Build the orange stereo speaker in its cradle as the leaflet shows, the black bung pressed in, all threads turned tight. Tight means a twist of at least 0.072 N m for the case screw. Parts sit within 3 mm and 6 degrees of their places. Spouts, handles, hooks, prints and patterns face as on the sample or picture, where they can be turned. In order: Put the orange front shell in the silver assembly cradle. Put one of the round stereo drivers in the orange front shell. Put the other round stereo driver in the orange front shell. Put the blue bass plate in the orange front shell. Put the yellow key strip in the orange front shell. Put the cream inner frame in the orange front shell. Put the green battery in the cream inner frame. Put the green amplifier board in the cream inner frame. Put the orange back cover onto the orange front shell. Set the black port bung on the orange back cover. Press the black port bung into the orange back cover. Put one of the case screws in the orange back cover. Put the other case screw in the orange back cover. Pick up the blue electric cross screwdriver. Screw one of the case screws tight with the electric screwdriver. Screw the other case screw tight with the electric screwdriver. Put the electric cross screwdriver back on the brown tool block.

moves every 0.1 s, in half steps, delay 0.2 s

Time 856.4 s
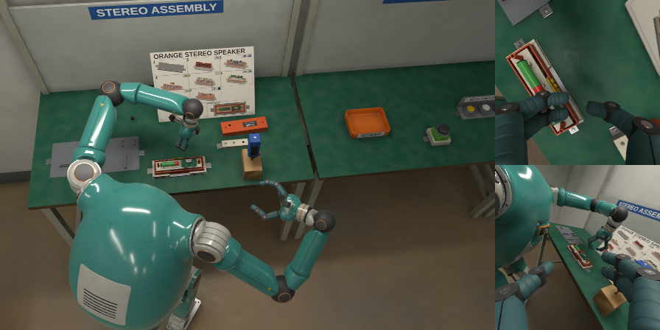C559 R527838425412521543532459585068t500457645i512542646m488542646e551883360 L456873503481598507545502589021t500520629i512482631m488481631e393816512

R465508523496466489500 L415492559512524517500e438470493
R466508526496464489500 L413496558513526516500e436470489
R464506525498464490500 L416490558514526514500e431474487
R464508525498466490500 L415492557516524516500
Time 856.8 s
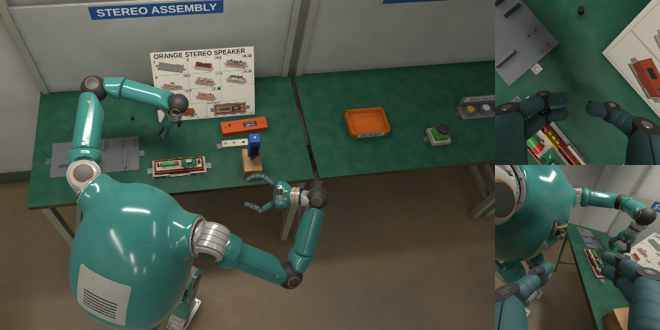C559 R518840429405528517504461592068t500457645i512542646m488542646e557878371 L436872516471594520560502580021t500520629i512482631m488481631e379809511

R464506525499466489500 L415492557517524514500
R464506525499464489500 L413492558515524513500
R464508525500464490500 L413492558517524511500
R467508525500466490500e501474574 L413492558518524512500
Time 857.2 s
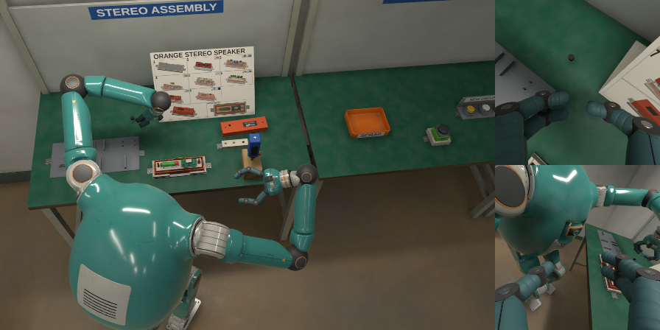C559 R511842434407536490476463590068t500457645i512542646m488542646e562873386 L417870529466587536574501567021t500520629i512482631m488481631e363806508

R468506526502466488500e508458563 L413492555520526511500
R470508524503464490500e507452560 L413494555518526510500
R468508523503464490500e498460568 L413494558519524508500
R468508526503466490500e492460569 L413492558519524508500
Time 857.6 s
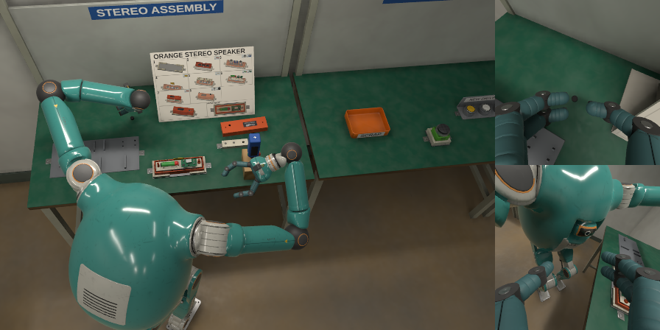C559 R503843439417543466450466579068t500457645i512542646m488542646e562866402 L398868541467578553585501552021t500520629i512482631m488481631e344807501

R468508526505466491500e490456569 L413492558521526507500
R470508524505466491500e485456568 L415492557519524505500
R471508523505466491500e480454569 L421492552517522504500
R472506524508466491500e482440560 L432492545516520503500
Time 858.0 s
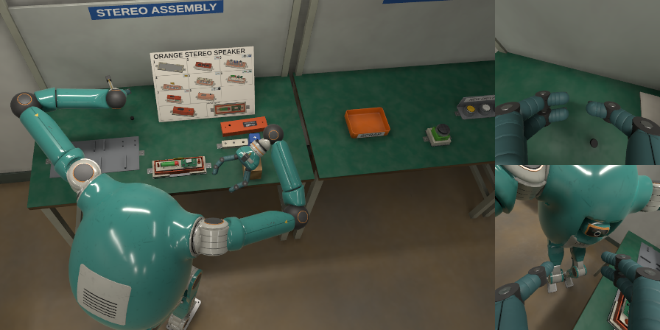C559 R497845443432550446428468561068t500457645i512542646m488542646e561857417 L378866554474567569594500535021t500520629i512482631m488481631e326809487

R475508524508464491500e484426554 L452496530512514502500
R477508525508464494500e482418550 L470498517507508501500
R477508525508466494500e475418549 L485500509
R477508525509466492500e468418549
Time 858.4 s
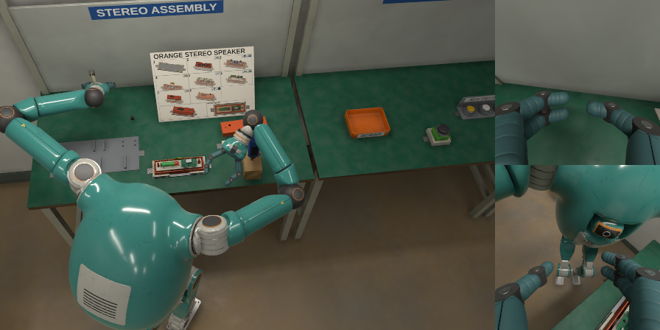C559 R491847448453557432412472538068t500457645i512542646m488542646e557844431 L364864564482559579598500522021t500520629i512482631m488481631e316811474

R477508522511464493500e460418545
R477506522509464495500e454424543
R480506525509466495500e453432539
R482510524509466495500e450438536
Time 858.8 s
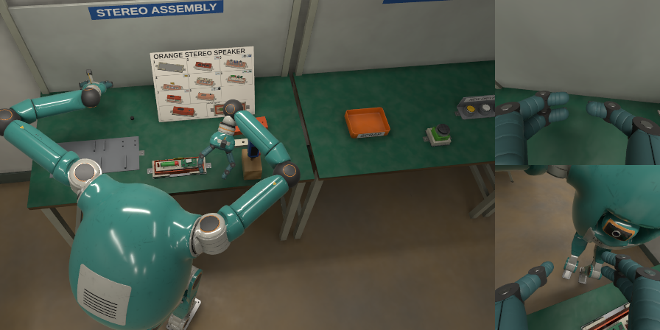C559 R487849453475563426404475510068t500457645i512542646m488542646e549826441 L362864565483558580598500520021t500520629i512482631m488481631e315811473

R485506524511464496500e447438529
R485508524513464497500e447446526
R485510524511464499500e450460523
R485504524511464499500e454464519
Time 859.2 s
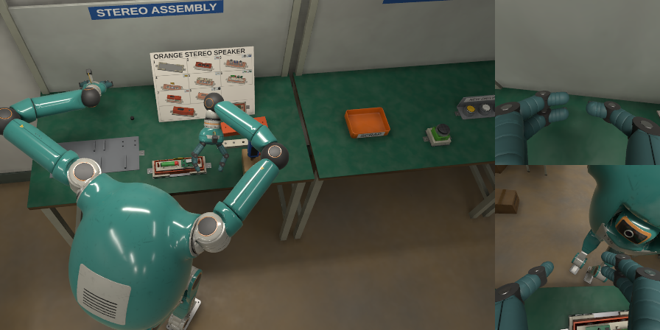C559 R483851459498569427404478482068t500457645i512542646m488542646e538812449 L362864565483558580598500520021t500520629i512482631m488481631e315810473

R487508523511464499500e455470517
R488508524511464499500e456468513
R491508524513464500500e454460509
R492506525512464502500e456456503
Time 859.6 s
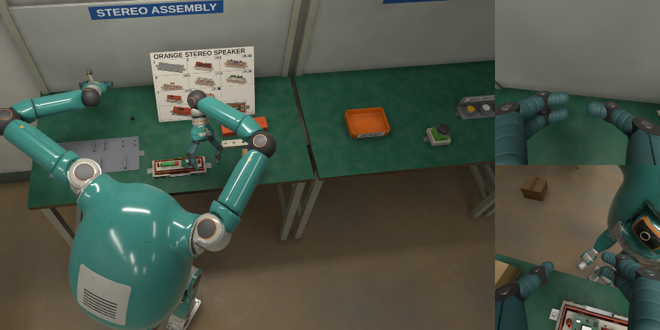C559 R480853464517574435413481455068t500457645i512542646m488542646e527804454 L362864565483558580598500520021t500520629i512482631m488481631e315811473

R495506525510464503500e463458498
R498508524510466503500e468462495
R498508524510464503500e478474495
R498508524511464506500e481476495
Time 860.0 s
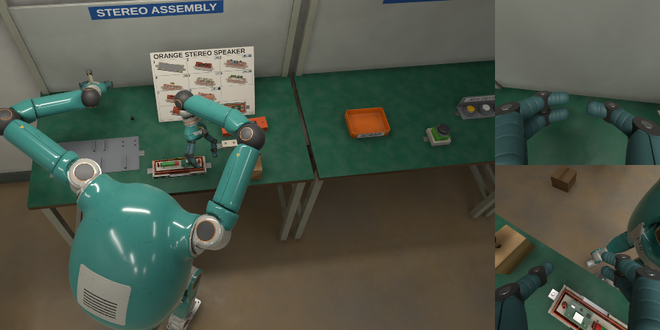C559 R479855470533579448428485432068t500457645i512542646m488542646e518795455 L362864565483558580598500520021t500520629i512482631m488481631e315811473

R500506526511464506500e484474492
R501508524510464503500e492484494
R501508524509464505500e501498498
R504508527509464508500e507500498
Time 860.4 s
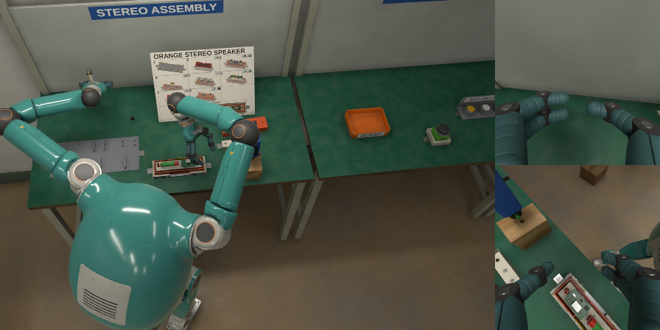C559 R479857476541584465450489414068t500457645i512542646m488542646e513789453 L362864565483558580598500520021t500520629i512482631m488481631e315811473

R508508528508466509500e515500494
R510508526506466508500
R511508525506464508500
R511508527506464508500
